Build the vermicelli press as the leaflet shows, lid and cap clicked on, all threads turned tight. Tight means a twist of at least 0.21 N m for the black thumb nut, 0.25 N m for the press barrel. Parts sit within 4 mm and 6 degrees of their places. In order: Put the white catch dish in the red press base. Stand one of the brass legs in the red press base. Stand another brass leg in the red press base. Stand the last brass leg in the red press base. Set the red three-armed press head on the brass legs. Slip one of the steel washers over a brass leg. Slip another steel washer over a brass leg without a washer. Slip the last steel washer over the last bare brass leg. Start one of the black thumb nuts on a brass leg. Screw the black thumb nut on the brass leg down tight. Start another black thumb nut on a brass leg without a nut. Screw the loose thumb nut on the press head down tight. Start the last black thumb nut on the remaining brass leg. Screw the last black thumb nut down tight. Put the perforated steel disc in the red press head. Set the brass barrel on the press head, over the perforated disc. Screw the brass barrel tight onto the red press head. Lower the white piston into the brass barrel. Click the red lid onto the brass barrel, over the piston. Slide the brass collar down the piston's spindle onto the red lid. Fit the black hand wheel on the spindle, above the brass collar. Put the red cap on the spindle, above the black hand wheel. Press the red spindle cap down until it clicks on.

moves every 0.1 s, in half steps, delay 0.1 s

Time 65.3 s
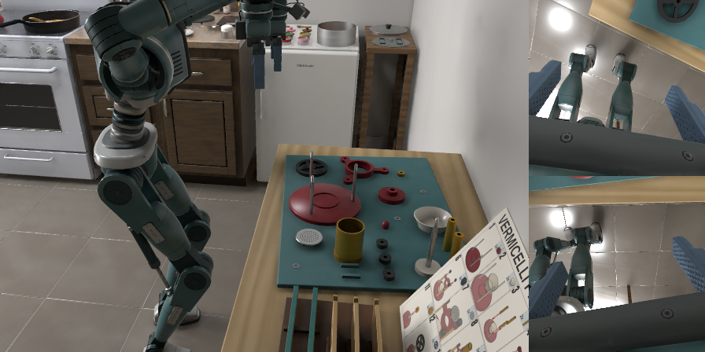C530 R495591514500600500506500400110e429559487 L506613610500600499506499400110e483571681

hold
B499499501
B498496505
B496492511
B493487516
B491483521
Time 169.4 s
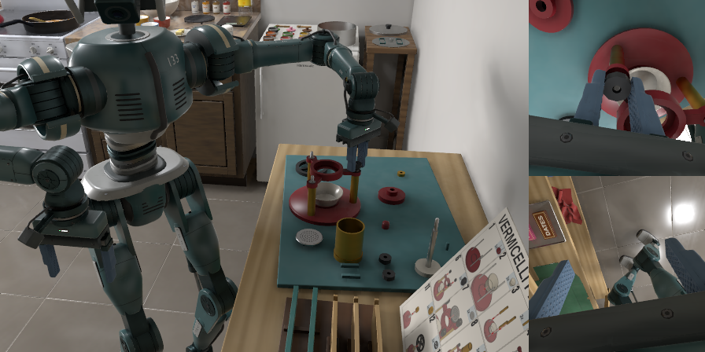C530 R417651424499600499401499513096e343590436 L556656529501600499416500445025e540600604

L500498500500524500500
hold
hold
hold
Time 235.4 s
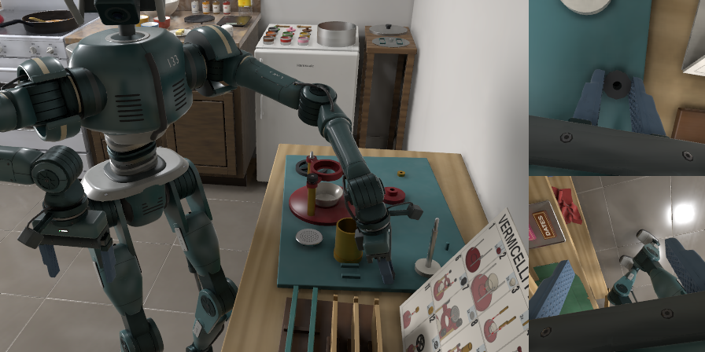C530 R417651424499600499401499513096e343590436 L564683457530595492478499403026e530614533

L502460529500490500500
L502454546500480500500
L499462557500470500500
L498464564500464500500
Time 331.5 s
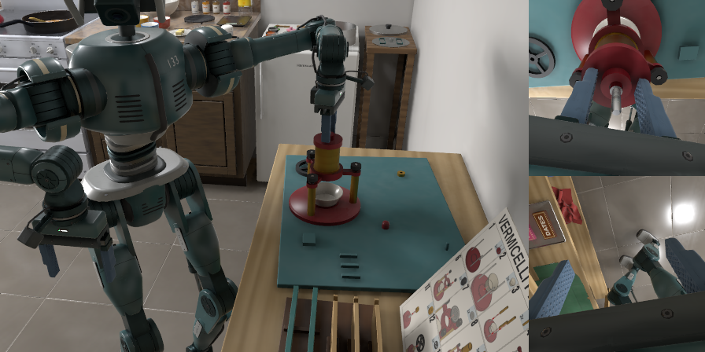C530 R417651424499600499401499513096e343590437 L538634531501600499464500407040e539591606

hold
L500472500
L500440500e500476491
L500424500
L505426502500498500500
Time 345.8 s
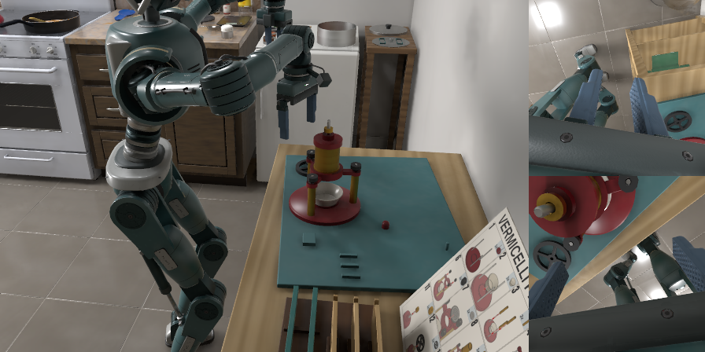C530 R518632535503600497444499417110e484578468 L507620670501600500585499447030e449587713

R514558594501484497500
R517560595500484496500
R520562593498482496500
R526562591498482496500
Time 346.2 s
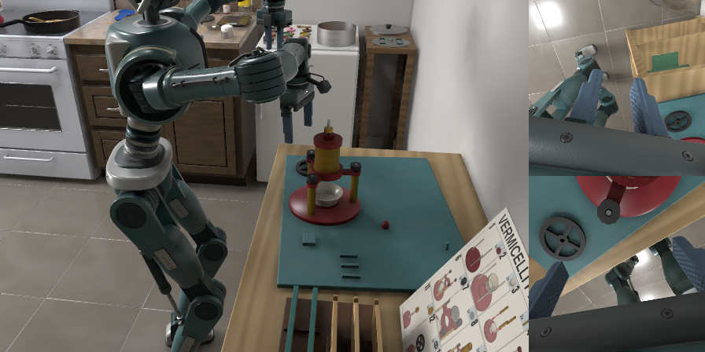C530 R520645556505600497454499411110e499580485 L507620670501600500585499447030e449587713

R532566585500482496500
R538568580500484496500e534534581
R542578566500484496500e527538576
R542582550500486496500
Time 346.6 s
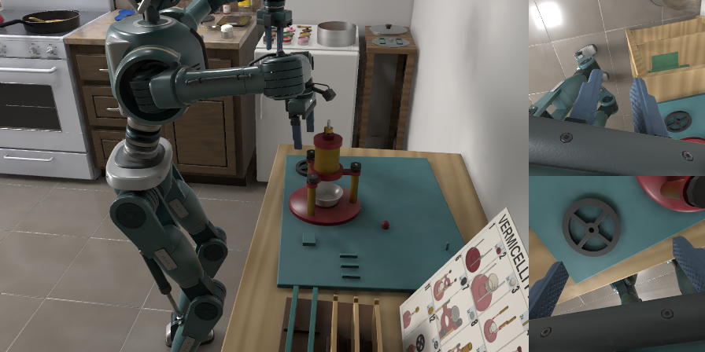C530 R526659575507600496467499406110e509587504 L507620670501600500585499447030e449587713

R529574525501492497500
R514558506
R505532497
R504510498
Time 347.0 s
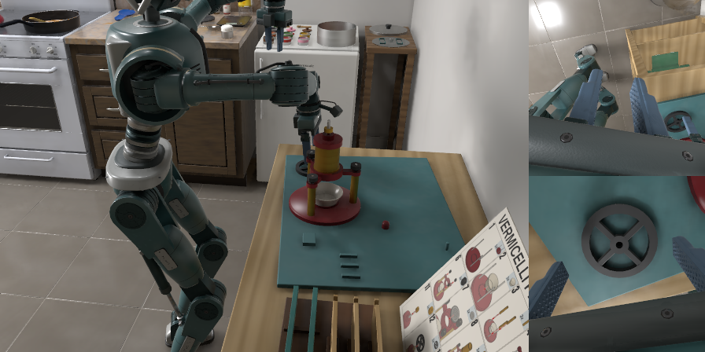C530 R531674582509600497473500404110e512595513 L507620670501600500585499447030e449587713

hold
hold
hold
R498524496500498500500
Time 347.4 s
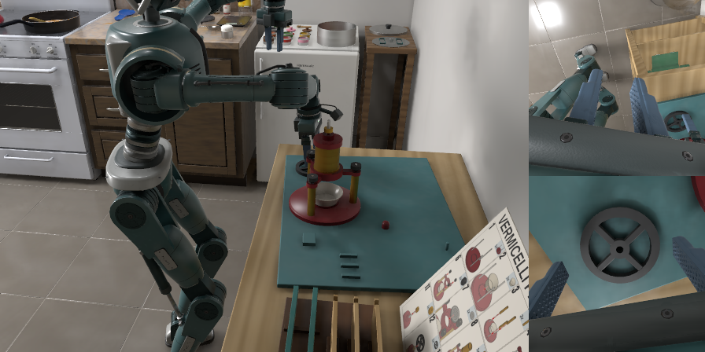C530 R532676582510600497473500404110e512596513 L507620670501600500585499447030e449587713

R495544496500496500500
R496548497
R500536500
R500520500
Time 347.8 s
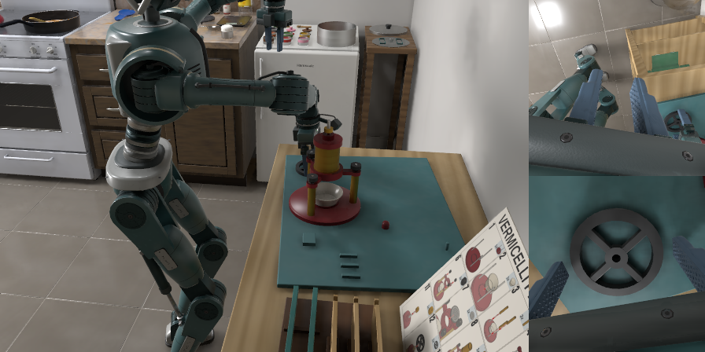C530 R531684581509600497475500403110e512600514 L507620670501600500585499447030e449587713

hold
R500500500
R500500500500500500460
R500500500500500500460
R500500500500500500460
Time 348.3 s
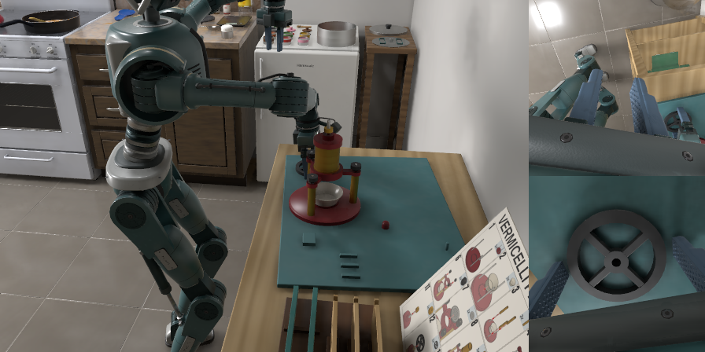C530 R531685581510600498475500403106e512601514 L507620670501600500585499447030e449587713

R500500500500500500460
R500500500500500500490
R500500500500500500490
R500500500500500500490
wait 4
R500472500
R499440498500504500500
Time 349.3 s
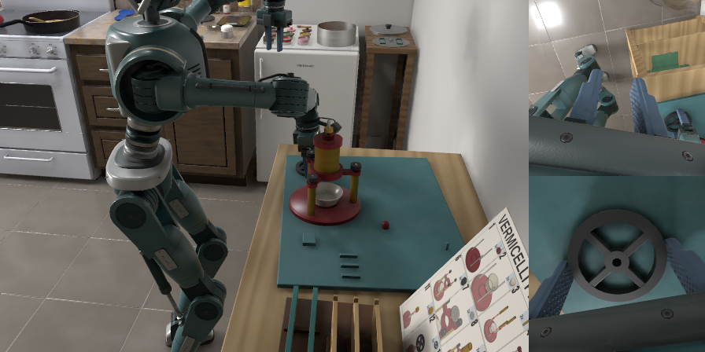C530 R531685581510600498474500403095e512601514 L507620670501600500585499447030e449587713

R500416496500508500500
R501404493500510500500
R501398488500512500500
R500400484498512501500
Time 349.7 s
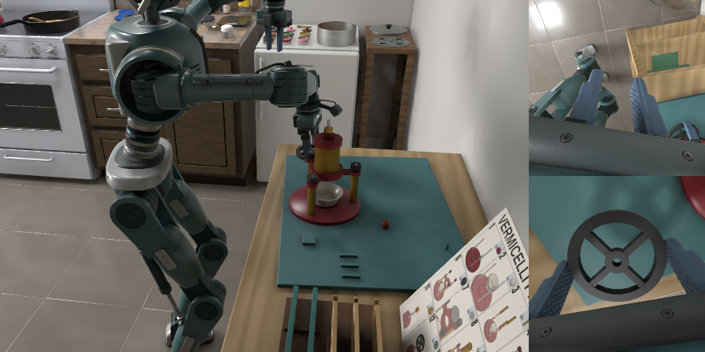C530 R531669580510599497470500405095e511593511 L507620670501600500585499447030e449587713

R501402477498512501500e485444476
R504404469500512500500e481446469
R504408457500512500500e477452460
R502414449501512502500
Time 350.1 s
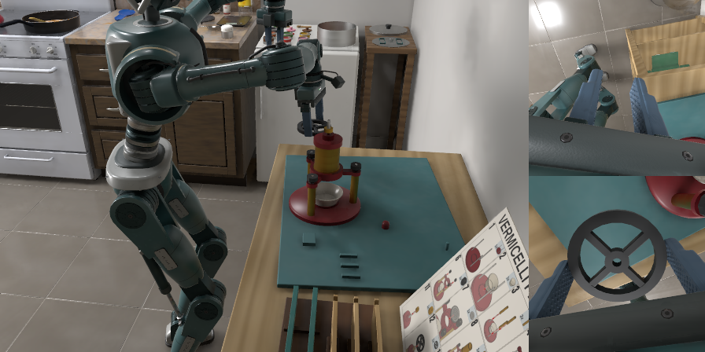C530 R532647575510599496461500408095e508581505 L507620670501600500585499447030e449587713

R505420441501512502500
R507426433500512500500
R506432426500512500500
R508438421500512500500
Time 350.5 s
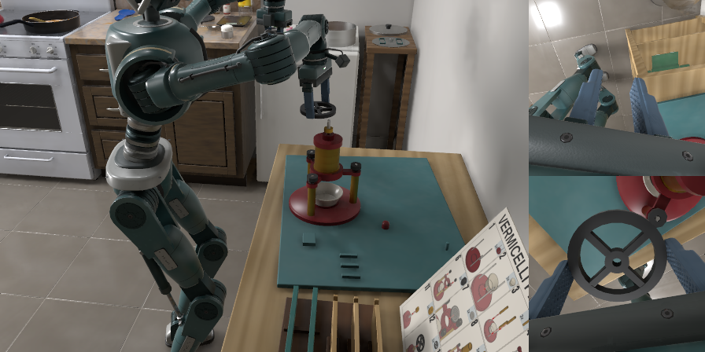C530 R533630562509600496453500412095e502574494 L507620670501600500585499447030e449587713

R508444417498512501500
R508448417498512501500
R508454417500510500500e461490453
R507466424500508500500
